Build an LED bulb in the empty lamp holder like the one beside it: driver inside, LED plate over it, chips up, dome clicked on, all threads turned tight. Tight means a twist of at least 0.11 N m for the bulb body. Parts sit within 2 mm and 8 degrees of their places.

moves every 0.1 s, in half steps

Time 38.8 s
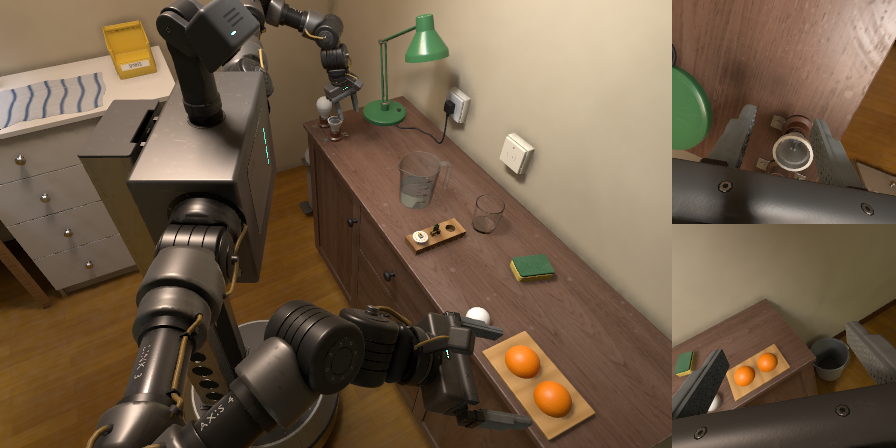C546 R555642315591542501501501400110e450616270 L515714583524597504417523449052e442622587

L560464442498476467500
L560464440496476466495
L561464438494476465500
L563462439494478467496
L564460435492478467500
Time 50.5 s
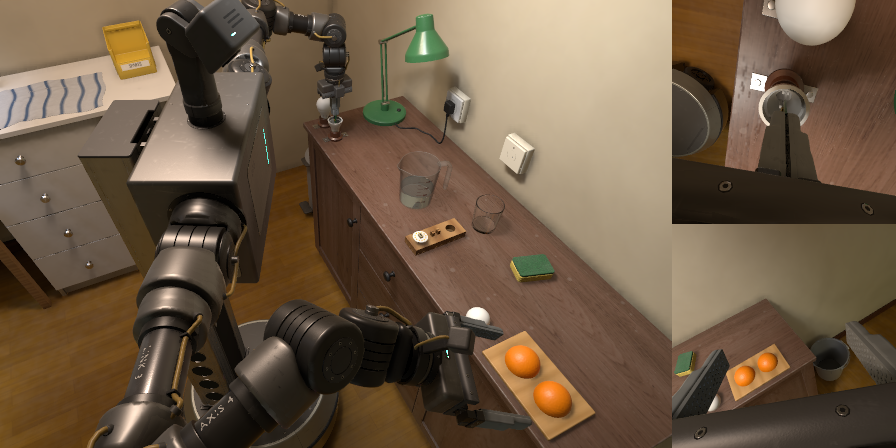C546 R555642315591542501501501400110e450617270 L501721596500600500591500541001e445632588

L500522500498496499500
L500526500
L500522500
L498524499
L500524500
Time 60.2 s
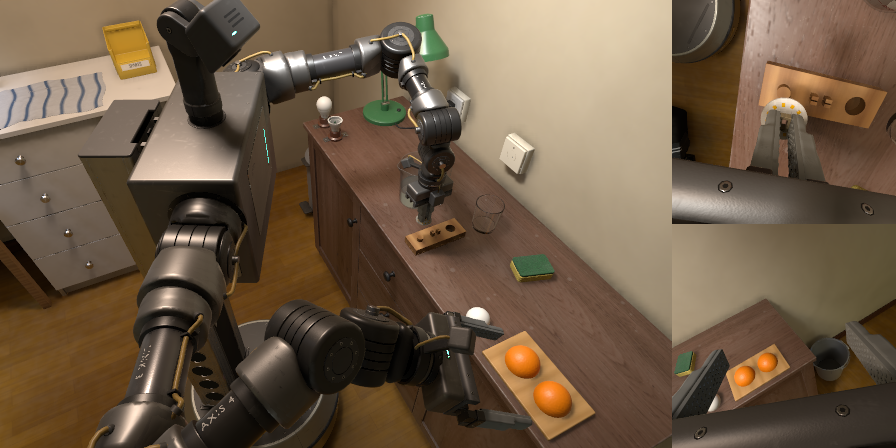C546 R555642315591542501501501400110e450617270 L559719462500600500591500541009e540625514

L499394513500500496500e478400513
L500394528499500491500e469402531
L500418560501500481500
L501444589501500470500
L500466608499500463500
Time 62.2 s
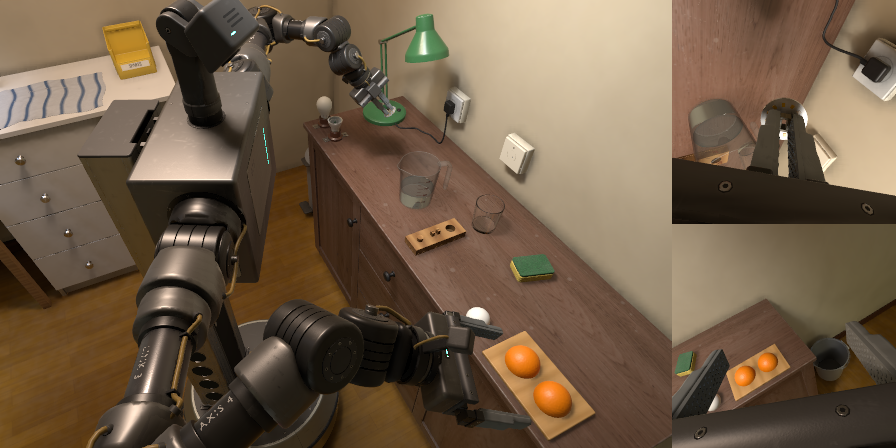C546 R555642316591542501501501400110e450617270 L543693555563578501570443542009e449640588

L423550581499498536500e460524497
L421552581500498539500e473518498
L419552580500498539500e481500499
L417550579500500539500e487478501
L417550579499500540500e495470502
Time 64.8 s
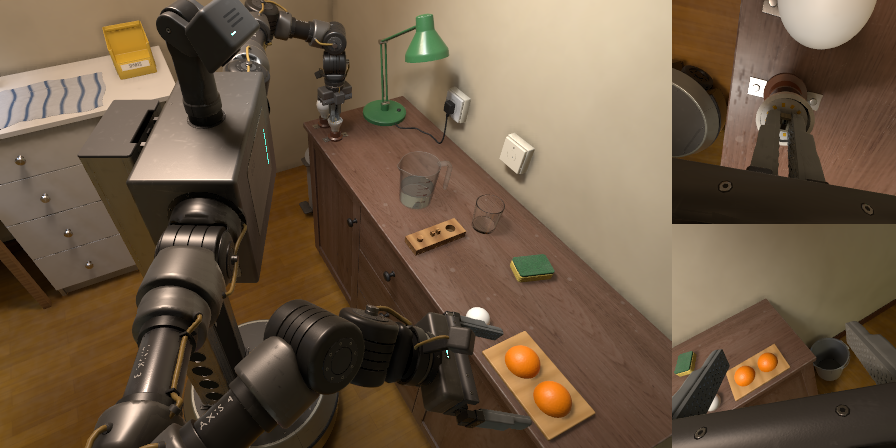C546 R555642315591542501501501400110e449616270 L501727596499600500590501543009e446635588

hold
L500504500
hold
L500500500
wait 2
L500502500
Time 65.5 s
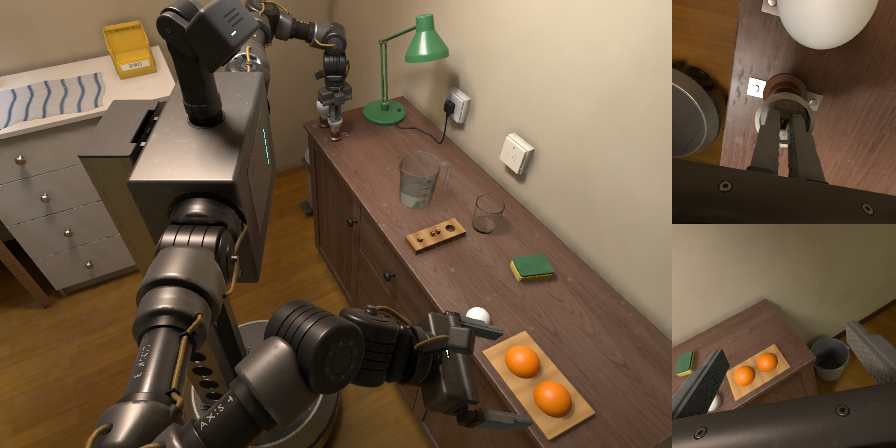C546 R555642316591542501501501400110e449616270 L501728596499600500590501543009e447635588

L500504500
L500504500
L500502500500500500506
L500502500
hold
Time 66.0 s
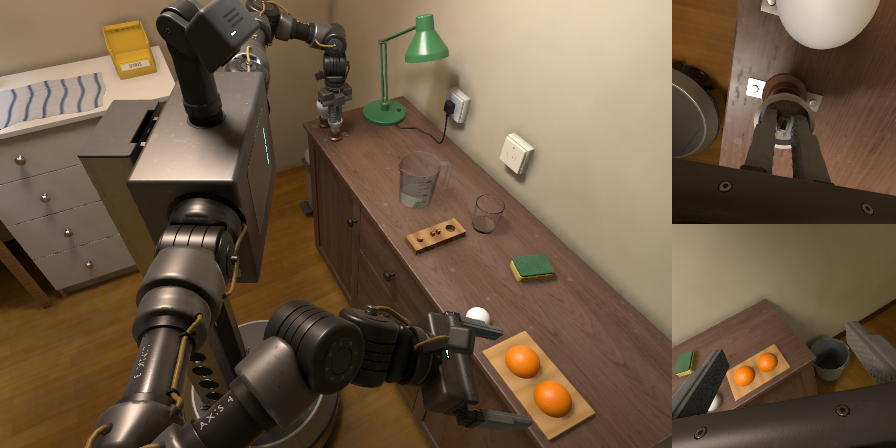C546 R555642315591542501501501400110e449616270 L501729596500600500590500543015e447635588

hold
L500498500
L498490499
L498478499
L500460500
L506448496501502498505
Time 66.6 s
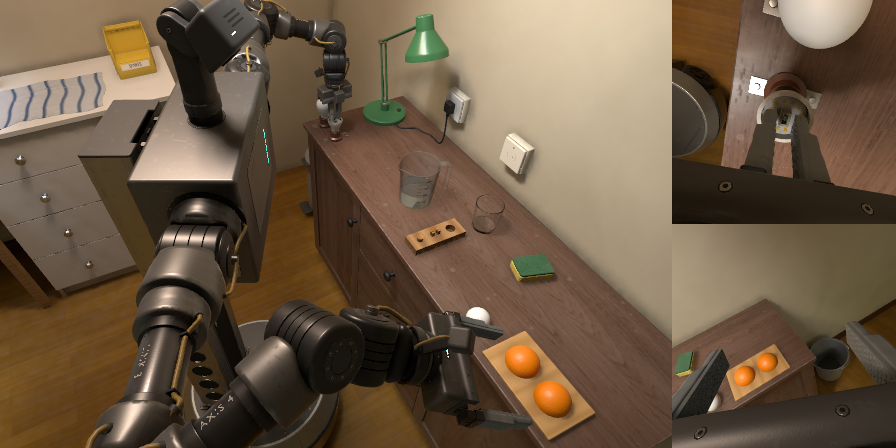C546 R555642316591542501501501400110e449616270 L501725596499600500590500543015e446634588

L521446480501510492500e488486497
L536452463500522485508e488482497
L548462448501530481500e492486499
L553472441502532479506
L558476439503532477500
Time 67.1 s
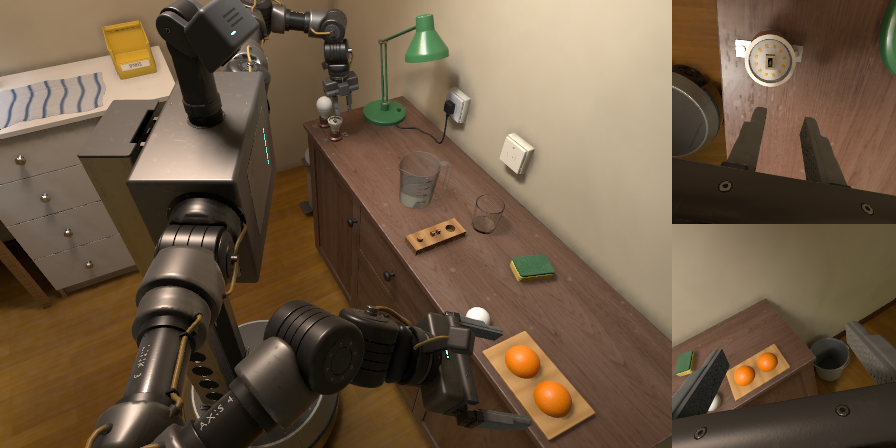C546 R555642315591542501501501400110e449616270 L508715588510600500595490529033e443632588

L558476441505532476506
L558476441507532477500
L558474439507534477507
L558474439507532477500
L558476441510532476506
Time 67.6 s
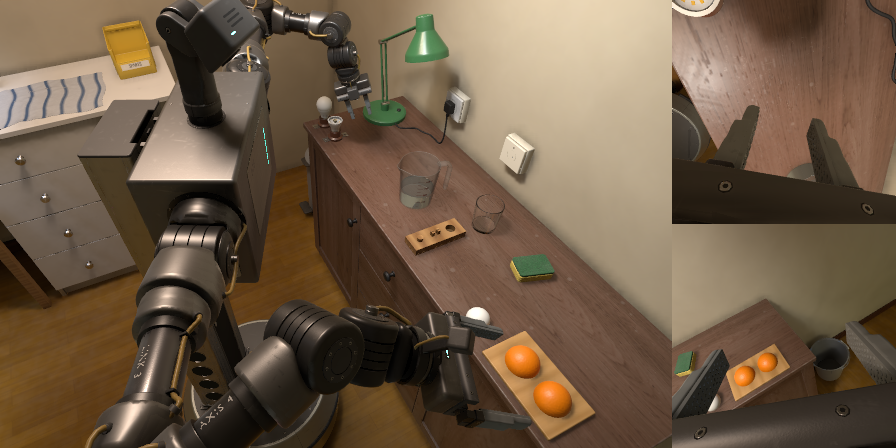C546 R555642315591542501501501400110e449616270 L525708572531595500595469497046e445632588

L556476440511532477500
L556474440511530477507
L556474440513530477500
L556474440516530476506
L556474440516528476500
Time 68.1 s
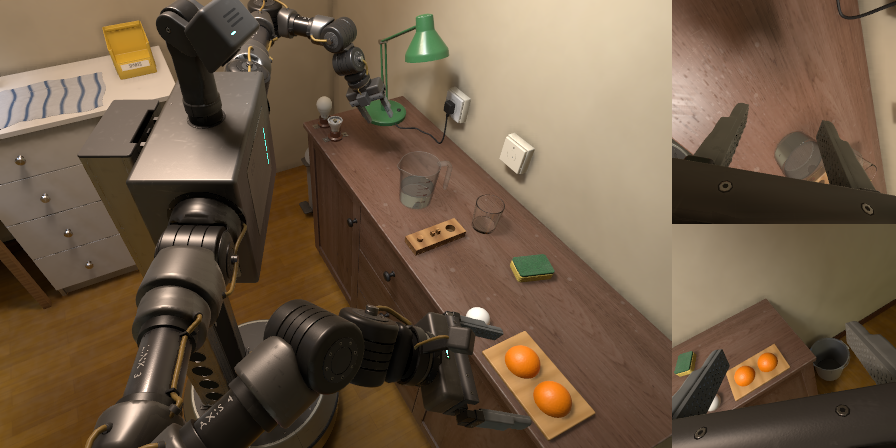C546 R555642315591542501501501400110e449616270 L539701557549587500583453469065e452634588

L556472440516528476506
L555474438518528477500
L555476436519530480504
L555480431518530481500
L553482426517530483503
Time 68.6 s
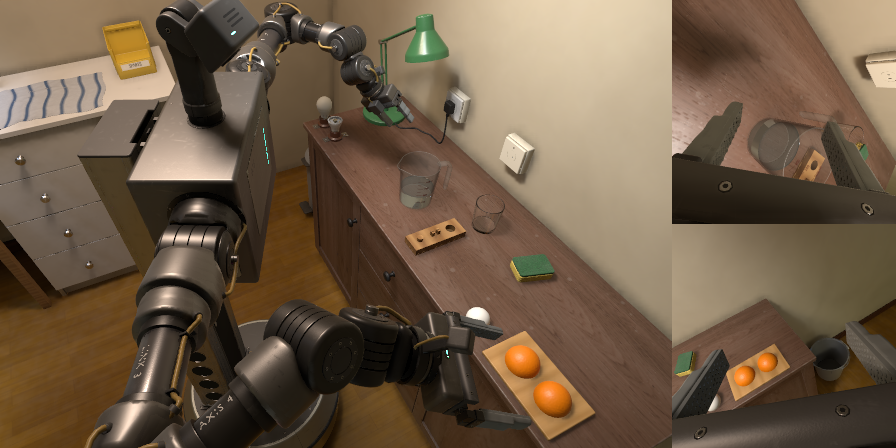C546 R555642315591542501501501400110e449616270 L553695541564576498562447442075e465637586

L551484421519532484500
L548488418519534486500
L545492413517536490500
L544496410516536491500e577512468
L542498409516536493500
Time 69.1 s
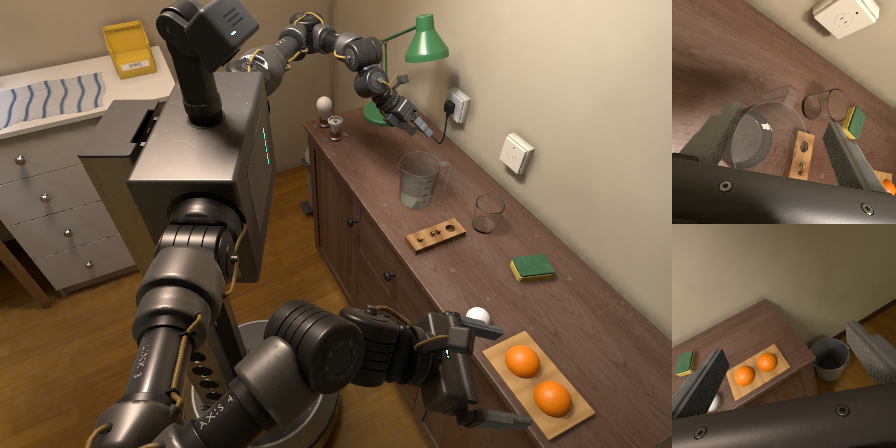C546 R555642316591542501501501400110e449616270 L565693520570570489535452420078e483642581

L537502407515536495503
L533506406514538497500
L531508405513538494500
L527514403511538494500
L526520403511538494500
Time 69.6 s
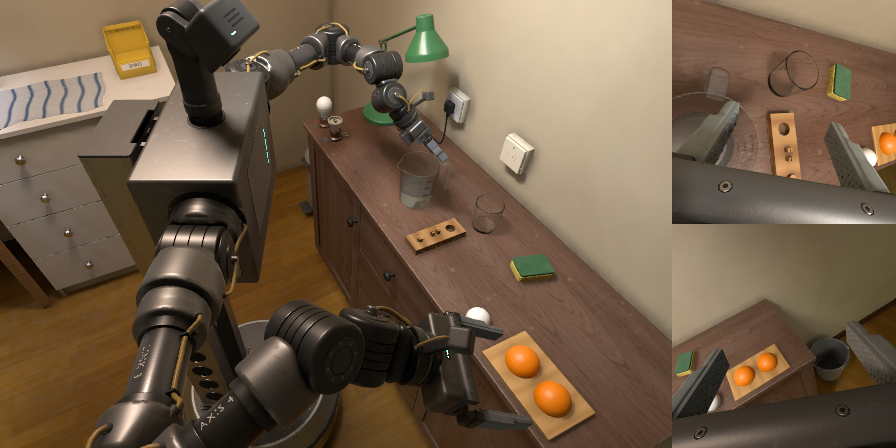C546 R555642315591542501501501400110e449616270 L574694496568569475505462408081e501647571

L522524401511538494500
L517528397509538493500e552528450
L513534396510538491500e550528451
L511538397508538490500e543534450
L507544395508538490500e539546445
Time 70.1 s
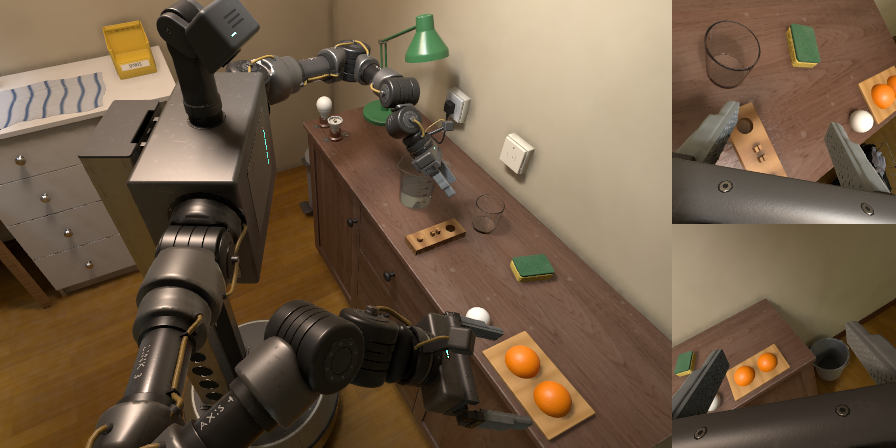C546 R555642315591542501501501400110e449616270 L578702471561568460472471408081e514654558

L505546395506538490500e535548443
L503546394504538489500
L503548394504538489500
L503546394503538486500
L503546394502538484500
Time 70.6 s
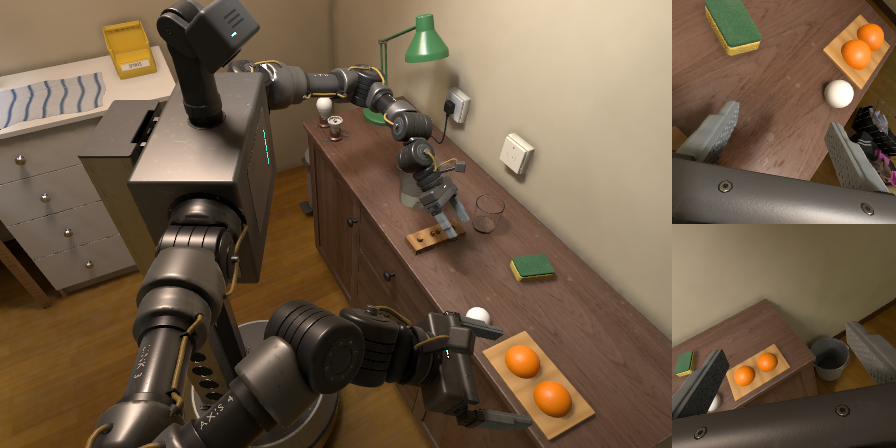C546 R555642315591542501501501400110e449616270 L580714444552565444441480422081e523666542

L504546396501536481500
L504544396501536481500
L503544400501534481500
L503542405498532482500
L503536417498526484500
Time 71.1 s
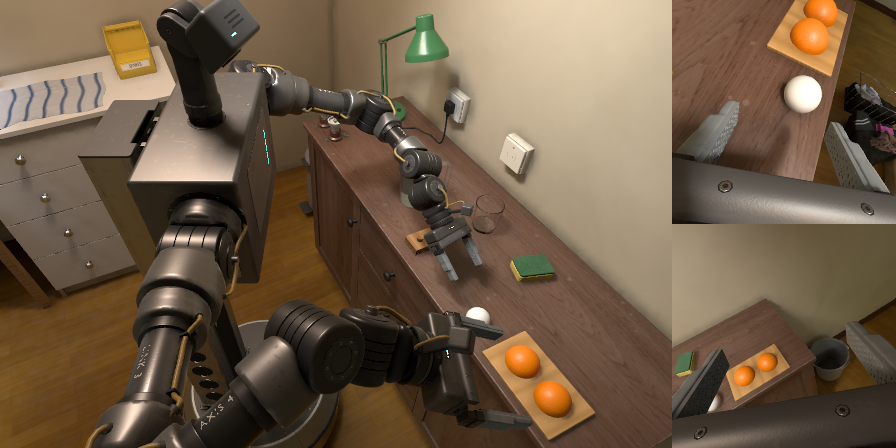C546 R555642315591542501501501400110e449616270 L581724420543559432419491441081e528676524

L503530432498522484500
L503522449499516487500
L501516466499512491500
L501506481
hold
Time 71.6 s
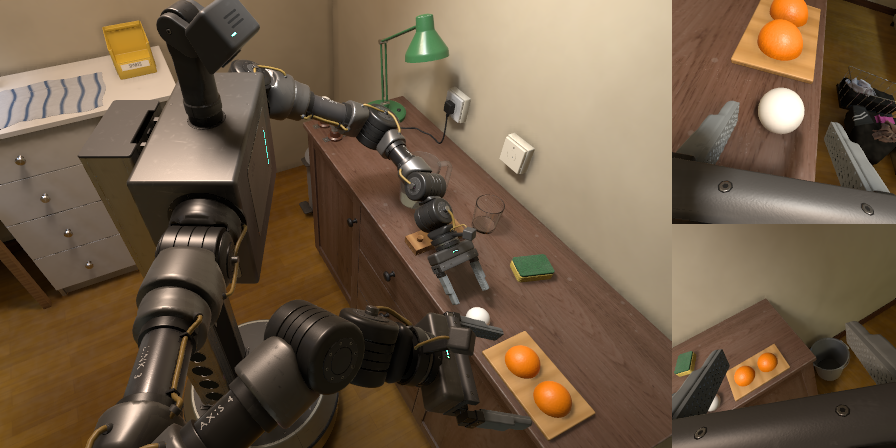C546 R555642315591542501501501400110e449616270 L581730406538554425411500455081e529680514

hold
hold
L504514495500500500497
L510530487
L514542475
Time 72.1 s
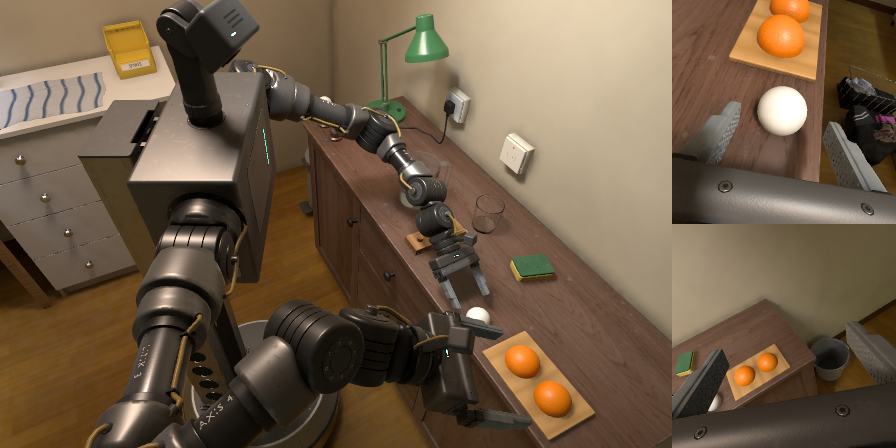C546 R555642316591542501501501400110e449616270 L583734404538554425411500455078e529681512

L516542470500500500497
L514538469
L513530473500500500497
L511522477
L509514482
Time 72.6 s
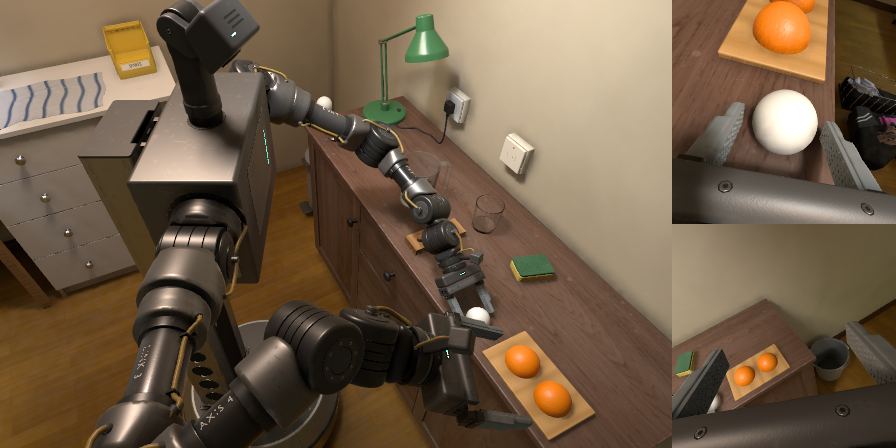C546 R555642315591542501501501400110e449616270 L586742397537554425410500456072e529685501

L504508489
L501502496
hold
L499500502500500500497
hold
hold
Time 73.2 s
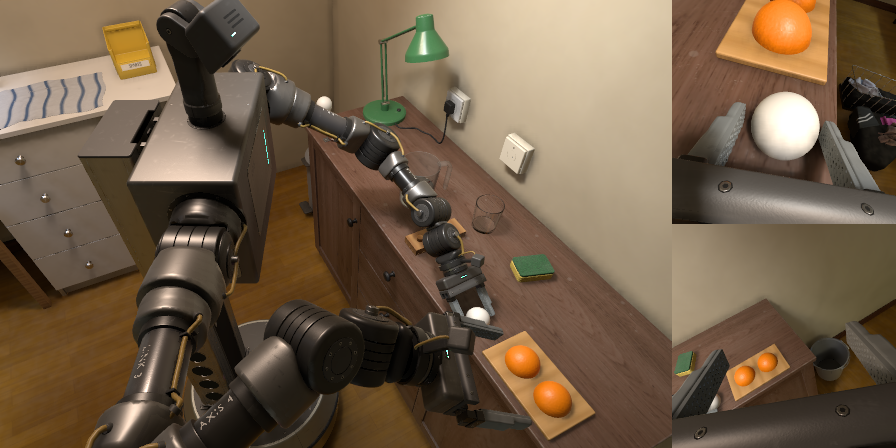C546 R555642315591542501501501400110e449616270 L587743396537554425410500455069e529685499

L500500500500500500497
hold
L500500500500500500497
hold
L500498500500500500497
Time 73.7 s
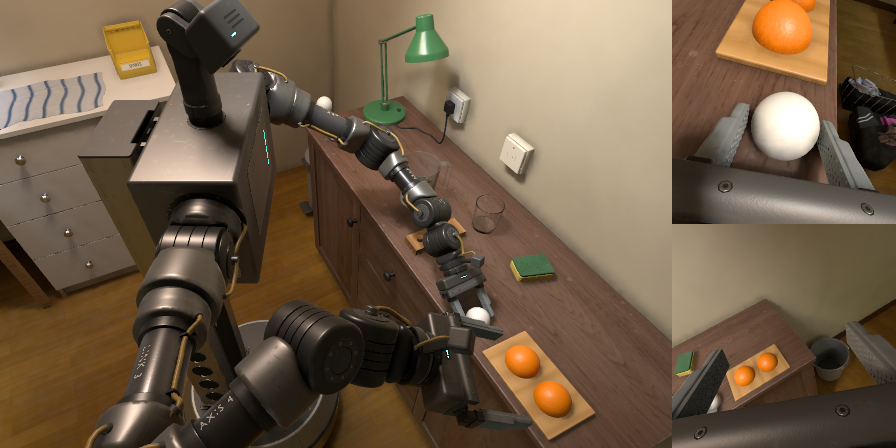C546 R555642315591542501501501400110e449616270 L587743396537554425410500455064e529685499

hold
L500500500500500500497
L499500502
L499500502500500500497
hold
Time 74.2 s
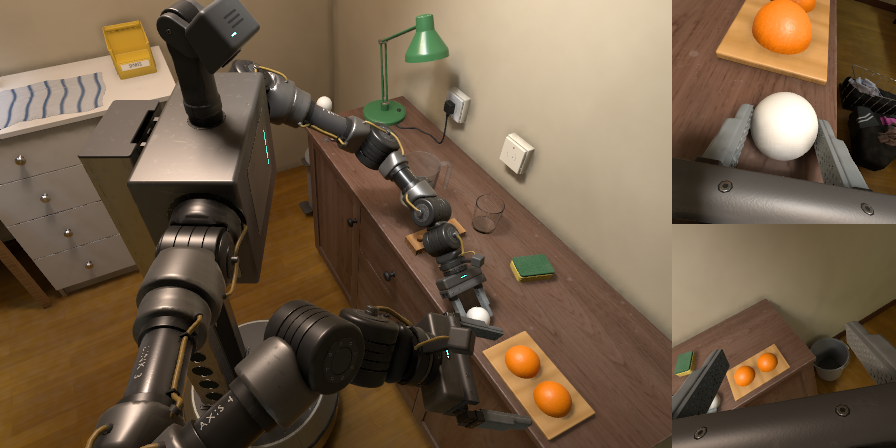C546 R555642315591542501501501400110e449616270 L587743396537554425410500455057e529685499

L500500500
L500498500498500499497
L500490500
L500478500
L500466500
L500460500
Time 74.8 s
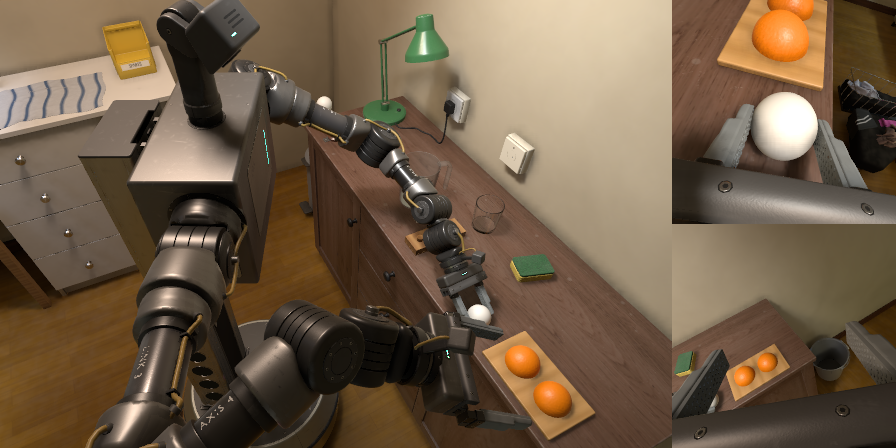C546 R555642315591542501501501400110e449616270 L587739396537554424410500455056e529684501

L500462500
L500468500
L500482500
hold
hold
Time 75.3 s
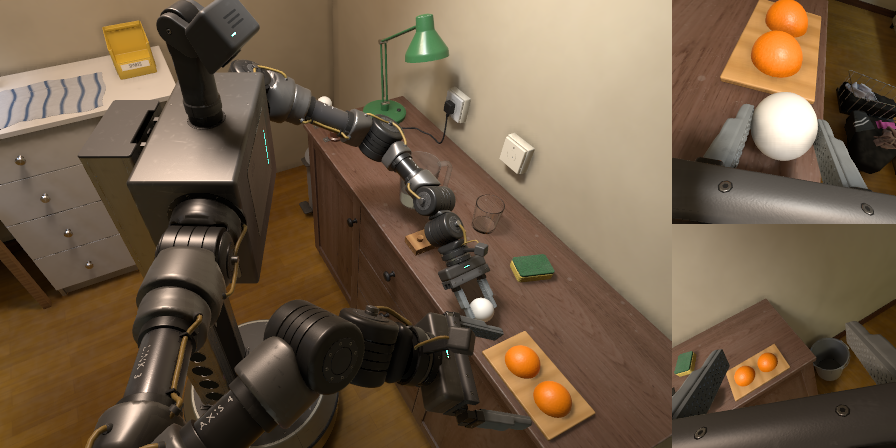C546 R555642315591542501501501400110e449616270 L587733396537554424410500455056e531681502

L502490522502496501500
L503478546504492500500
L505464575506486500500
L505458590506482500500
L507450602506480500500
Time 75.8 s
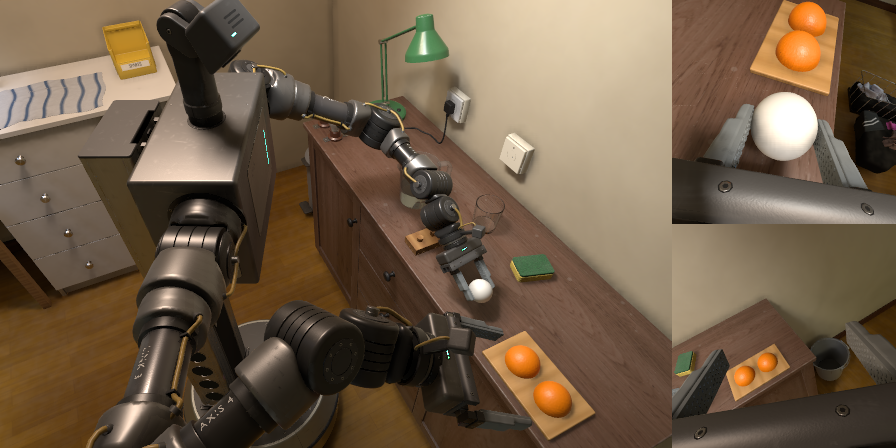C546 R555642315591542501501501400110e449616270 L587727409544556430415501448056e530677514

L507448608506480500500
L508448611504480500500
L508448611505480498500e481456585
L508448611505478498500
L508446611505478498500
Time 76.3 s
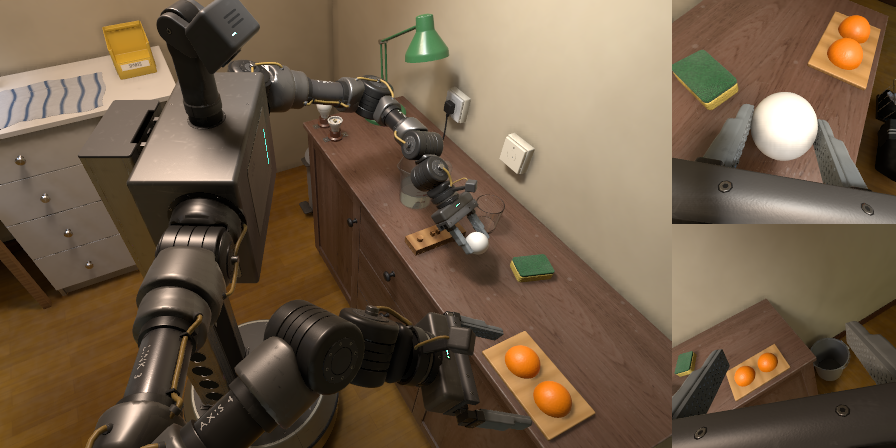C546 R555642315591542501501501400110e449616270 L589714437556559442426505433056e526667536

L508446611503478497500
L507446613503478497500
L505448612501480496500
L505450614501480496500
L500452614501478496500
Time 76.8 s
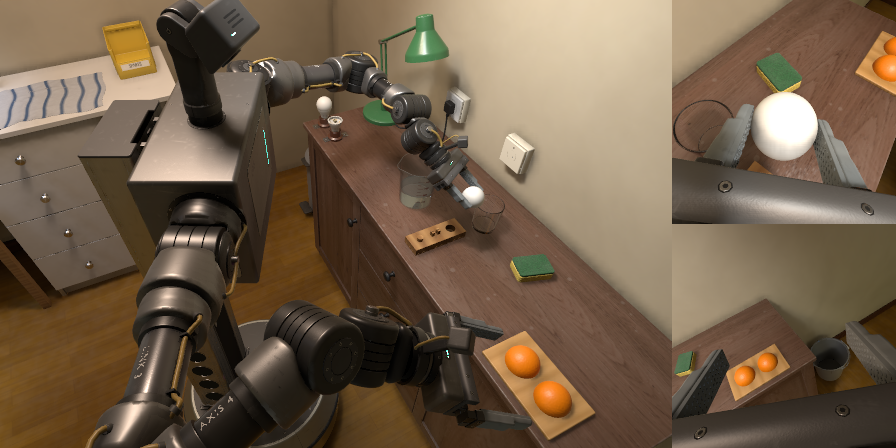C546 R555642315591542501501501400110e449616270 L590700465568558455440508421056e516658555

L493456616503476497500
L487462615503476497500e444462560
L481466617501476498500e436460563
L473474616501476498500
L464482617503476499500
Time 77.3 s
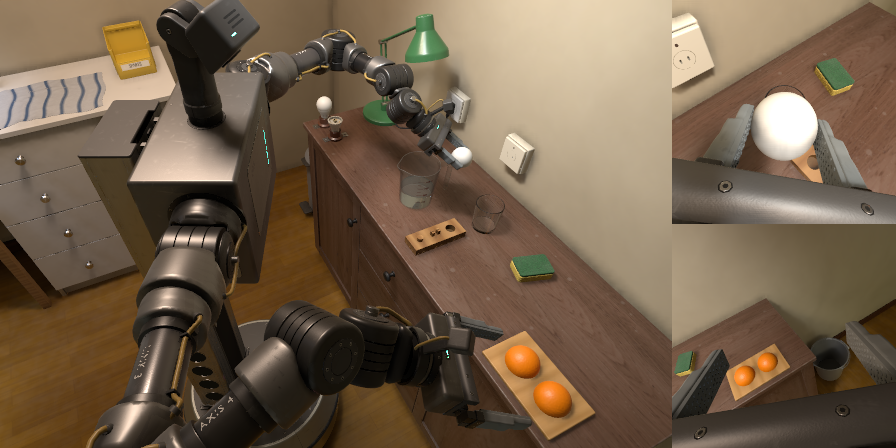C546 R555642315591542501501501400110e449617270 L587692491576557469456511411056e501649570

L456488616502476501500
L451496614501476503500
L441504610501476503500
L435510603500476500500
L429518599500476500500
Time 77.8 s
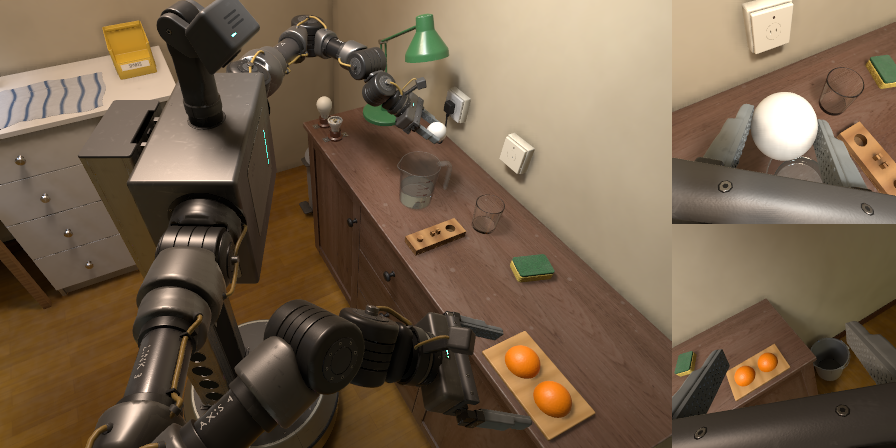C546 R555642315591542501501501400110e449616270 L573691522581558488477511403056e479644582

L426522595498478499500
L422528589498480499500
L417532585496480500500
L413536579496480500500
L410540574496482499500
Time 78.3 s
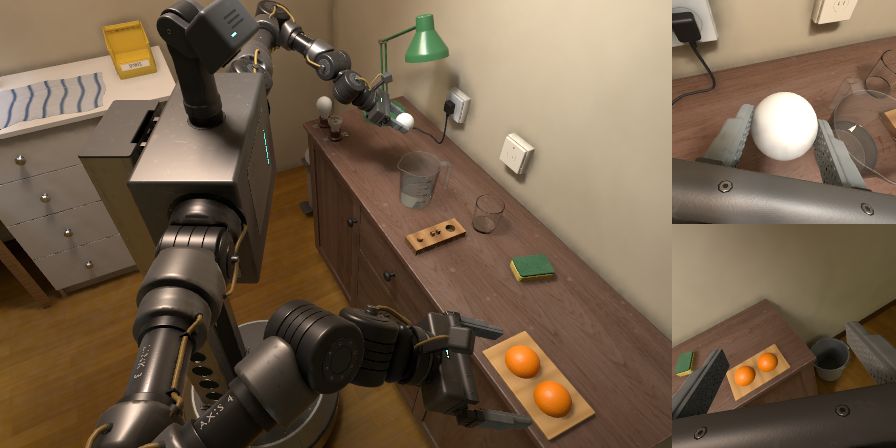C546 R555642316591542501501501400110e449616270 L555697542582558500493509401056e452636588

L409544572496482499500
L412542571496482499500
L412542571496482499500e444472495
L410542570494482498500e450484491
L410542570495482496500
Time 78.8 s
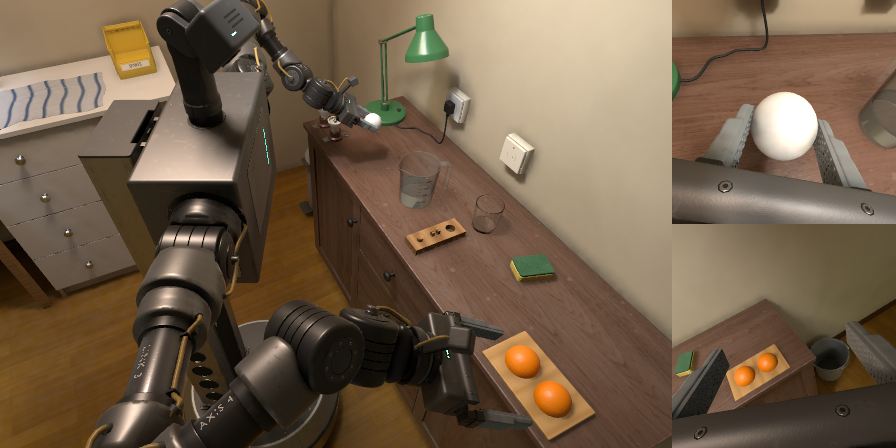C546 R555642315591542501501501400110e449616270 L530709562581557511510505401056e436627587

L410542570495482496500
L413540569497482497500
L418538566497484497500
L430534556497486497500
L440530547497488497500
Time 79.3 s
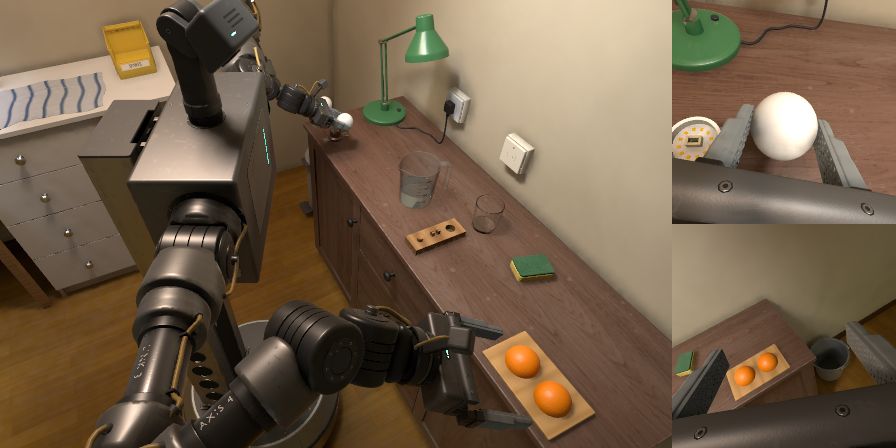C546 R555642315591542501501501400110e449616270 L509718578581555521524502403056e431626586

L454522534499490497500e517506505
L469514524499494497500e522504504
L484508513e518504503
L494504504500498500500
hold
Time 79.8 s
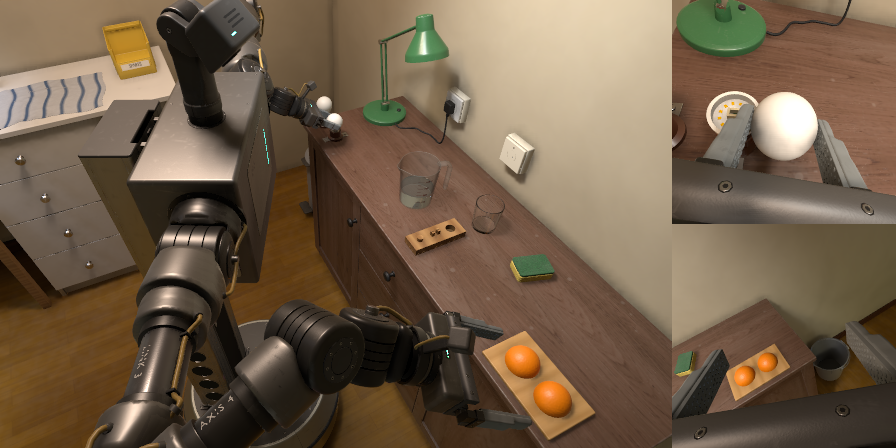C546 R555642316591542501501501400110e449616270 L502722584581554524529500404056e435627586

L500500500
hold
L501500513
L502500533
L504500551
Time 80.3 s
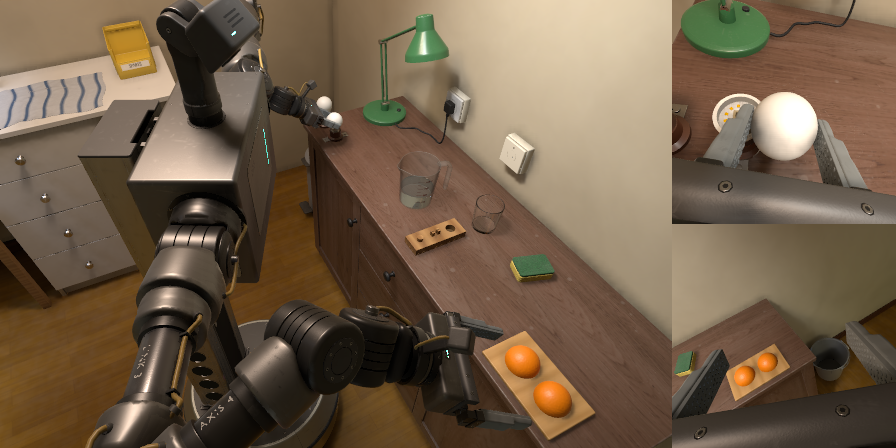C546 R555642315591542501501501400110e449616270 L502722587580554525529500404056e434626586

L503500557
L502504548
L501508535
L502512518
L502512507
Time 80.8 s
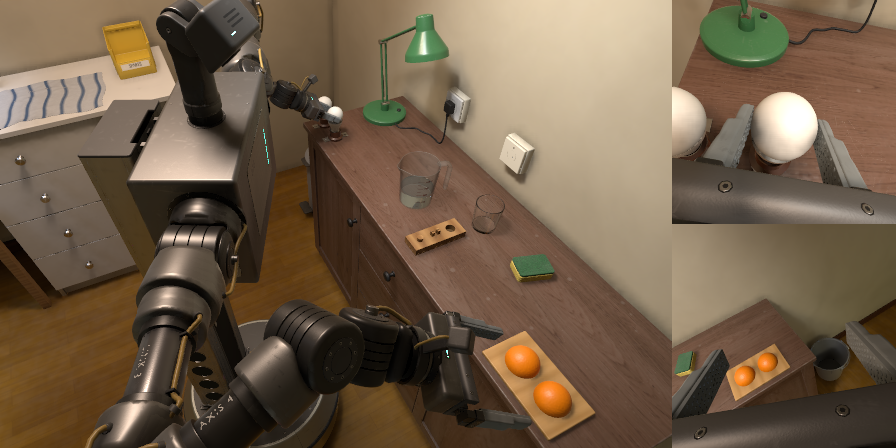C546 R555642316591542501501501400110e449616270 L503723597580554524529500404056e434626586

L500510500
L500510500
L500508500
hold
hold
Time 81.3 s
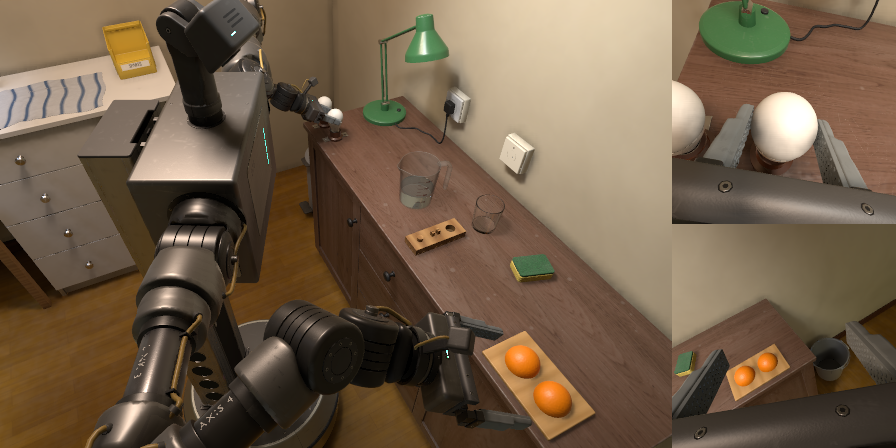C546 R555642315591542501501501400110e449616270 L503725597580554524529500404056e436628587

L500500500500500500511
hold
hold
hold
L500500500
L502502501498500506500
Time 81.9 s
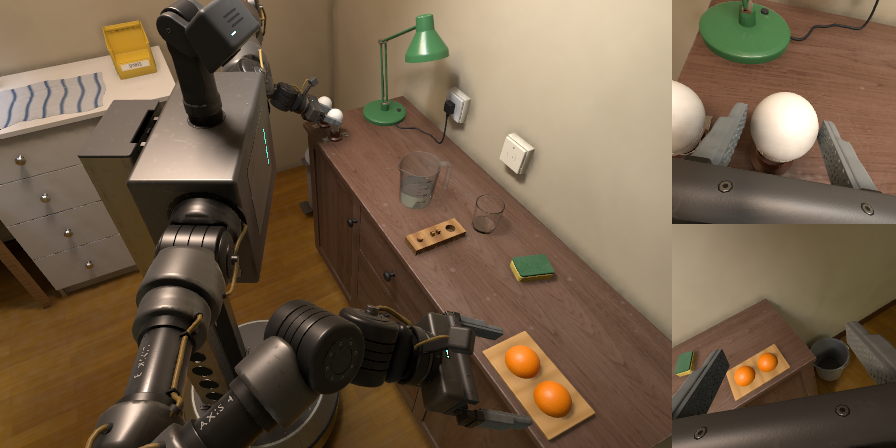C546 R555642316591542501501501400110e449616270 L503725597580554524529500404067e436628587

L502504501495500513500
L504506501493500523500
L504508501490500530500
L504508501490500535500
L503508499489500539500
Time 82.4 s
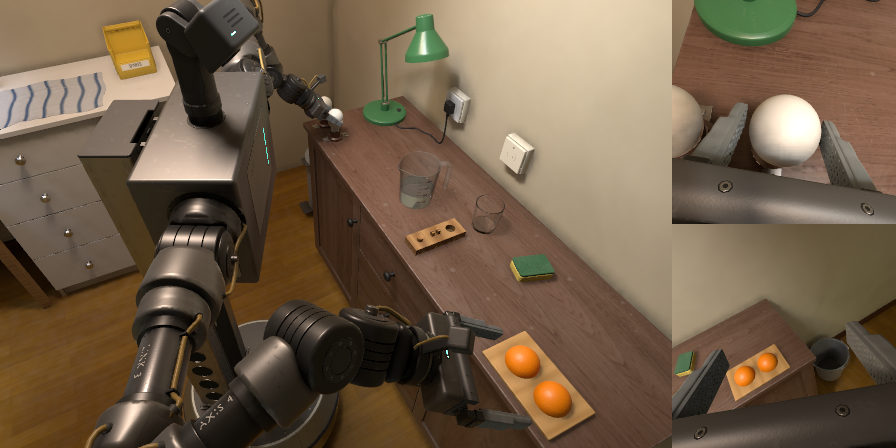C546 R555642315591542501501501400110e449616270 L504727597568570521529500404067e433620585

L501510498489500539500
L497512501489500539500
L497514501489500539500
L498516499489500539500
L496516500489500539500
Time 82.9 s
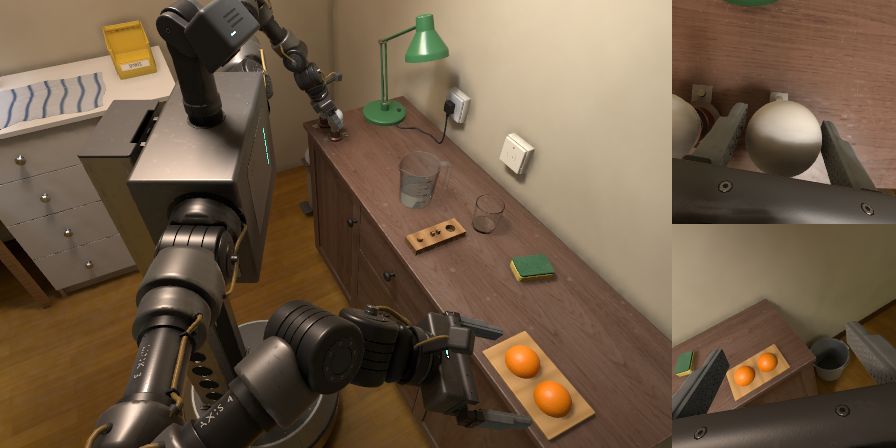C546 R555642315591542501501501400110e449616270 L504730597542590513529500404067e437617585

L494518500489500539500
L492520499489500539500
L491522496490500537500
L491520496491500533500
L491516496491500529500
